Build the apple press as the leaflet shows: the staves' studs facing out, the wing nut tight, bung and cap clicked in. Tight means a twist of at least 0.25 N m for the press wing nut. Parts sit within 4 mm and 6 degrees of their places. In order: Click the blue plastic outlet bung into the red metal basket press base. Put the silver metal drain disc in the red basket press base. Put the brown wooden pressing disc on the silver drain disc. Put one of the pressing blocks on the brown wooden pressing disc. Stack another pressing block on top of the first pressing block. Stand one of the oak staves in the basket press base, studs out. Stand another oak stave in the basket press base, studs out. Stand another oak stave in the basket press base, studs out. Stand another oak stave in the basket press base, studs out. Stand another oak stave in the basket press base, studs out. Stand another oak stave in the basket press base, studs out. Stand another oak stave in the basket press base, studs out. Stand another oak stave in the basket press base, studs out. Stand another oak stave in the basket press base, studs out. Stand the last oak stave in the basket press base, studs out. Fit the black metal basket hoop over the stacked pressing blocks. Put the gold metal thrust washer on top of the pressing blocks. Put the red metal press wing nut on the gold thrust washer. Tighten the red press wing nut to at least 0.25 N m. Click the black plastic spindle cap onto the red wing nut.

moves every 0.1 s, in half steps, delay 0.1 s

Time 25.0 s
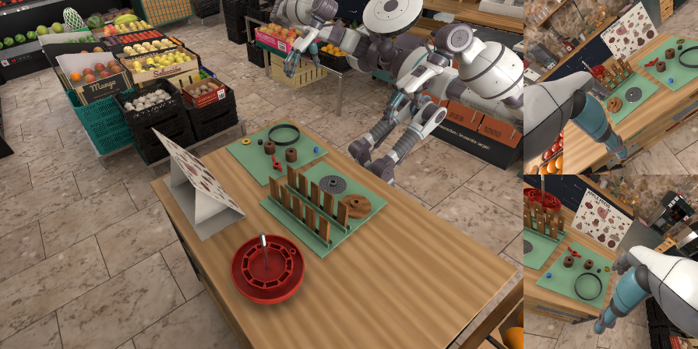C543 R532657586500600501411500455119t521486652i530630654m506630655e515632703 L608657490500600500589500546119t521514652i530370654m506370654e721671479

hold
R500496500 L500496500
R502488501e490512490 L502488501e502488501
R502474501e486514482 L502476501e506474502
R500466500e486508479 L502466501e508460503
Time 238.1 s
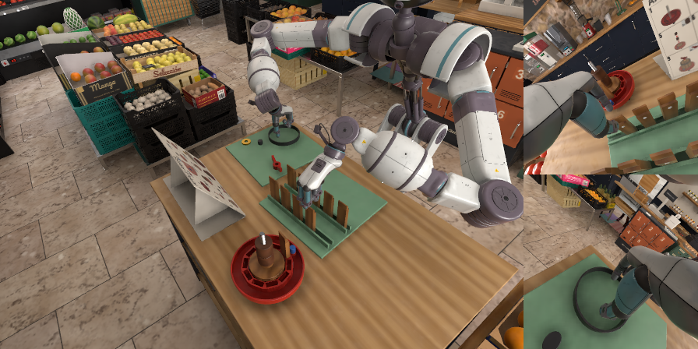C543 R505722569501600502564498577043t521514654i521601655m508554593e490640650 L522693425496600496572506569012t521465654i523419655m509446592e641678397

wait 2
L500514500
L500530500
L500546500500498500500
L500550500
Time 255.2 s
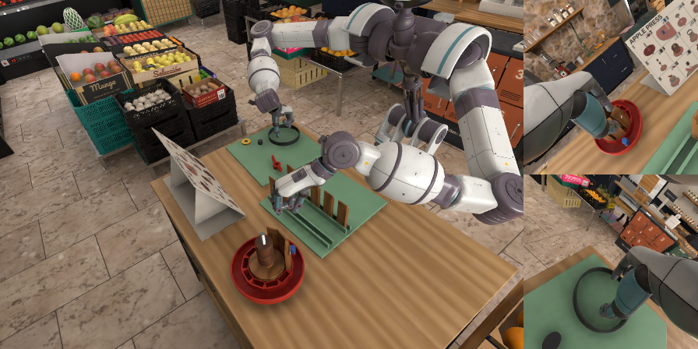C543 R505722569501600502564498577043t521514654i521601655m508554593e490640650 L502680410485599497594515530012t522465653i523419655m509445589e641669394

L502522616512458494500m500500503
L500528617514458496500
L498532613514460496500m500500501e422538541
L496534596508470496500
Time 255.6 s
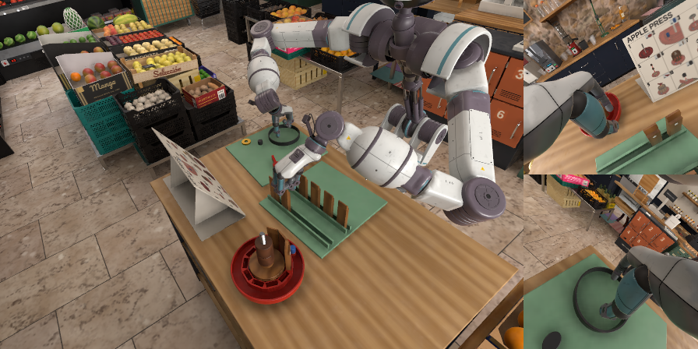C543 R505722569501600502564498577043t521514654i521601655m508554593e490640650 L503684434487599503581509558012t522465653i523419655m509446593e627677399

L495534575505482497500
L497536543
L499528514
L502518501
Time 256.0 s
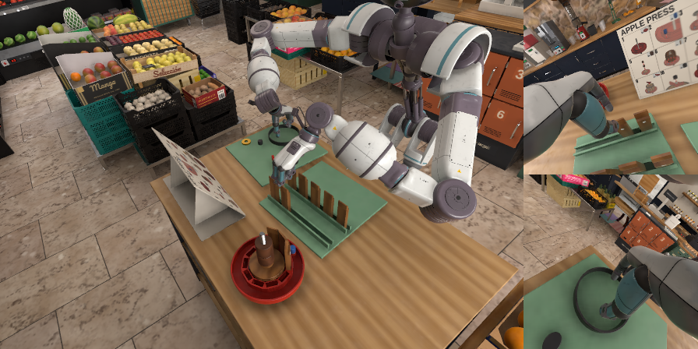C543 R505722569501600502564498577043t521514654i521601655m508554593e490640650 L502691450487599507571504570012t522465653i523419655m509446593e617683406

hold
hold
hold
hold
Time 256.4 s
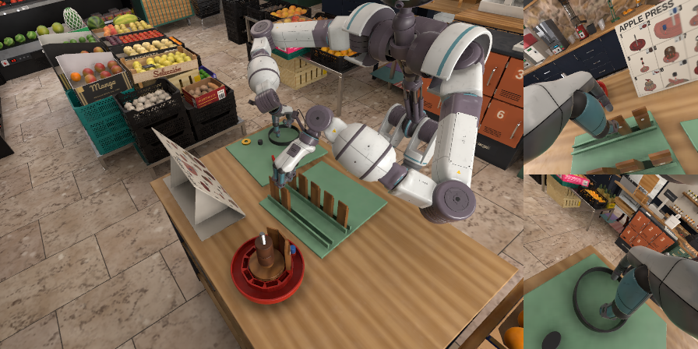C543 R505722569501600502564498577043t521514654i521601655m508554593e490640650 L502693450488599507572504570012t522465653i523419655m509446593e617684406

L498514499
L497530498
L498546499
L500552500499500502500e519518502
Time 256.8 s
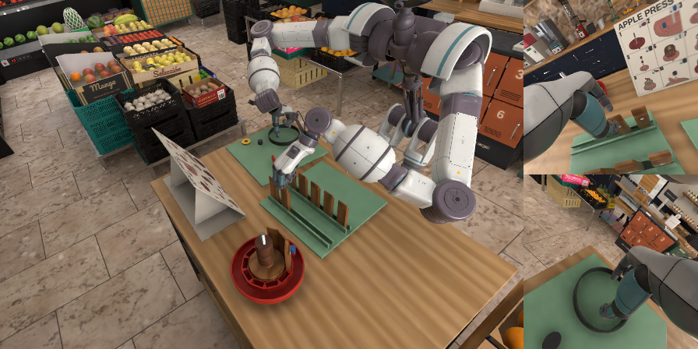C543 R505722569501600502564498577043t521514654i521601655m508554593e490640650 L502696450488599507572504570012t522465653i523419655m509446593e618685407

L500546500
L500534500
L500516500
hold
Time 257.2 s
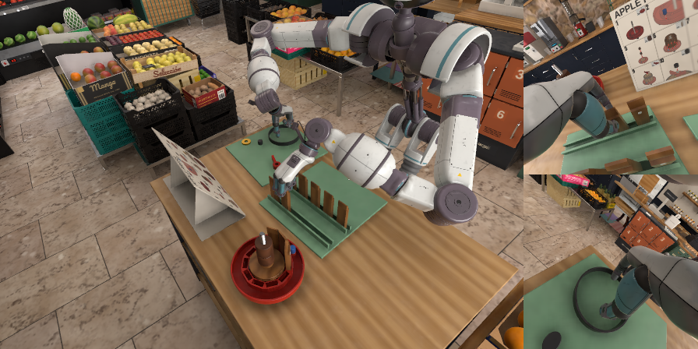C543 R505722569501600502564498577043t521514654i521601655m508554593e490640650 L501705450487599506572505570012t522465653i523419655m509446593e621689408

hold
Lt500498500
Lt500495500i500504500
hold
Lt500496500i500504500
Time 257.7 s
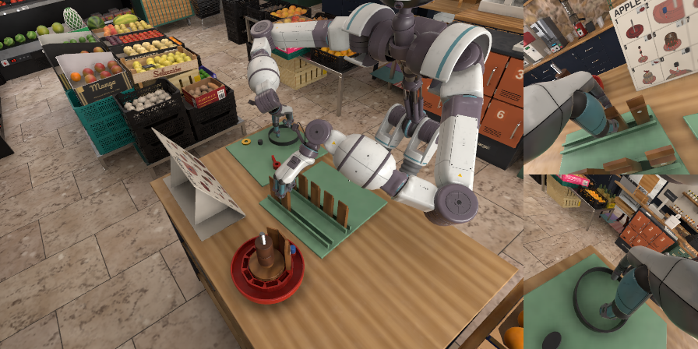C543 R505722569501600502564498577043t521514654i521601655m508554593e490640650 L502705450487599506572505570008t522462653i523421655m509446593e622689408

Lt500496500i501504500
Lt500496500i501504500
Lt499496500i500504500
Lt499498500i500504500
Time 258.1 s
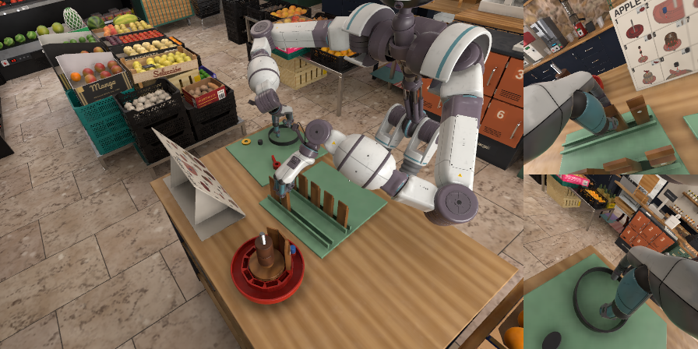C543 R505722569501600502564498577043t521514654i521601655m508554593e490640650 L502705450487599506572505570002t522458653i524425655m509446593e622689408

Lt500496499i500504499m500500499
Lt501490497i501509497m500500496
L500498500t502485495i502513495
L498484499m500500496
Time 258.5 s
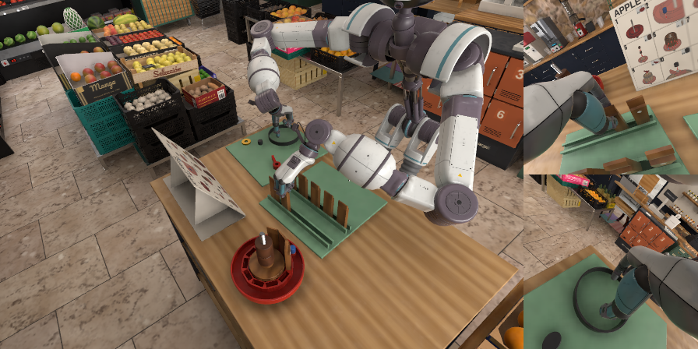C543 R505722569501600502564498577043t521514654i521601655m508554593e490640650 L502705450487599506572505570000t521457653i524427655m509446591e622689408

L498468496500498500500t501485495i502514495m500500496
L491446485500490500500m500500496
L482432471499476502500m500500496e456470501
L464428452496452502500t502486496m500500496e430466511
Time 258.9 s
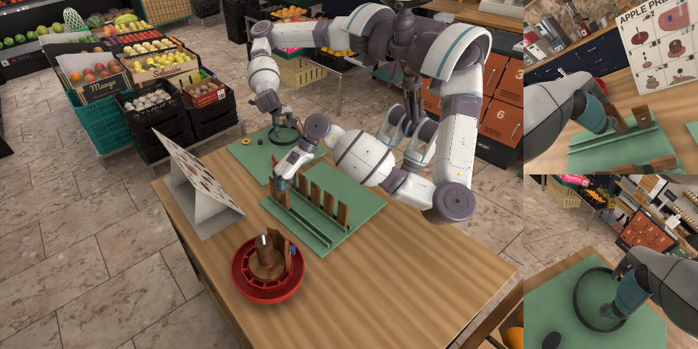C543 R506722569501600502564498577043t521514654i521601655m508554593e490640650 L500697448487599506568505573000t521456653i524427654m509446586e619687407

L452438434495434503500e410468523
L453462440493436502500m500500496
L461482449493448502500e437478522
L466492456493458502500e454442497
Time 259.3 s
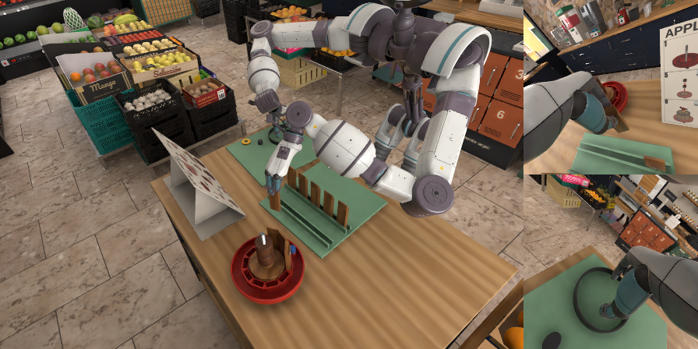C543 R505722569501600502564498577043t521514654i521601655m508554593e490640650 L492687435484599497533508594000t521456653i524427654m509445581e604681411

L467492454493460502500m500499498e461390472
L469498445493454499500e459358465
L467504438493448499500e452354480
L465510434494446501500e447374499
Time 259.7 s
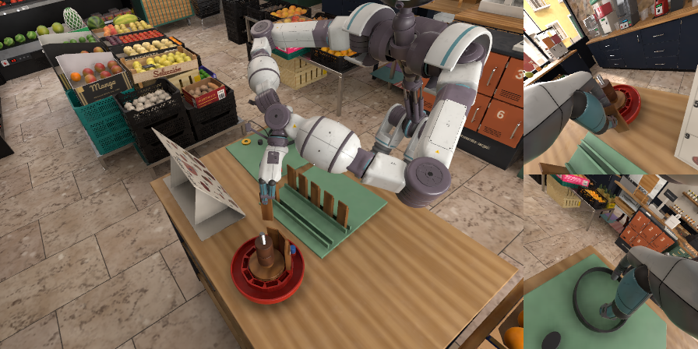C543 R506722569501600502564498577043t521514654i521601655m508554593e490640650 L485686424485598488502513599000t521456653i524427654m509444579e595662407

L467508428494452501500e450406514
L473510428496458499500e458442521
L481514450497474500500e472470516
L493520477e488488506
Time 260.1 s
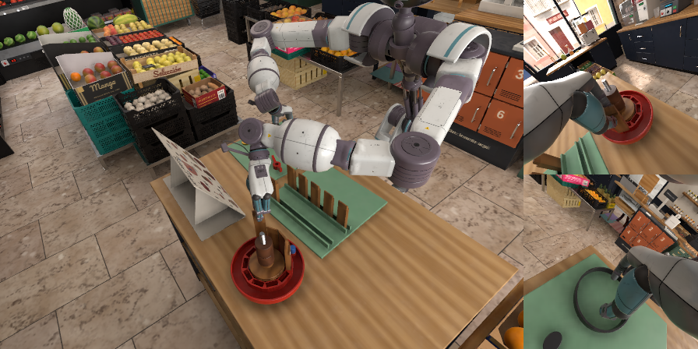C543 R505722569501600502564498577043t521514654i521601655m508554593e490640650 L479689409491598480469516594000t521456653i524427654m509444579e585642409

L500514497e500496500
hold
L500500503
hold
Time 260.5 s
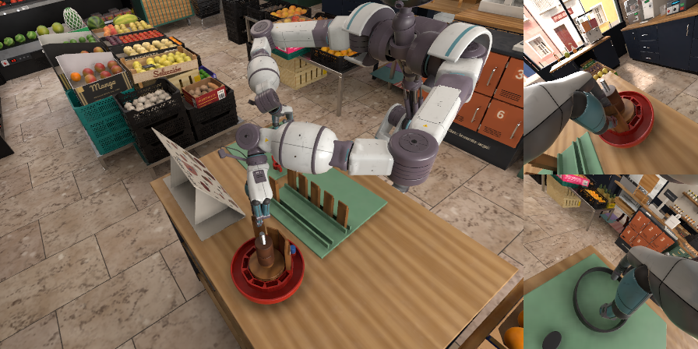C543 R505722569501600502564498577043t521514654i521601655m508554593e490640650 L479691408491598480468516593000t521456653i524427654m509444579e584640410

hold
hold
L500500497
L501500493e500488497
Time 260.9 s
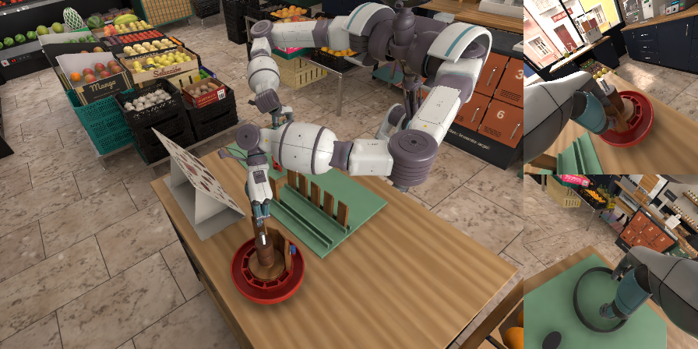C543 R505722569501600502564498577043t521514654i521601655m508554593e490640650 L479691408491598480468516594000t521456653i524427654m509444579e584641410

L503500490e501480496
L501500488499498502500e501478496
L502502491e502482497
L501506496e498484499
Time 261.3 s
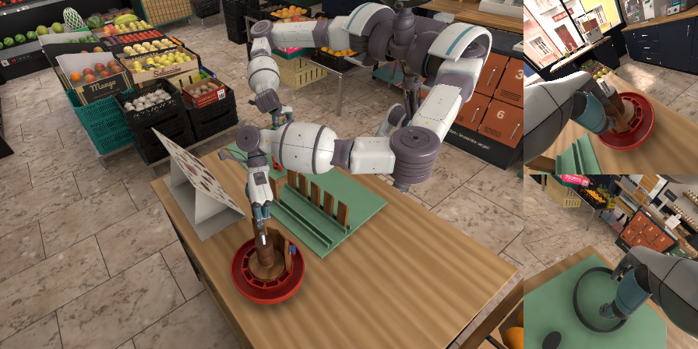C543 R505722569501600502564498577043t521514654i521601655m508554593e490640650 L479692406490597479467517593000t521456653i524427654m509444579e584637409

L501506498e498484499
L500512500e497486500
L500512500e497486500
L500508500e496484502
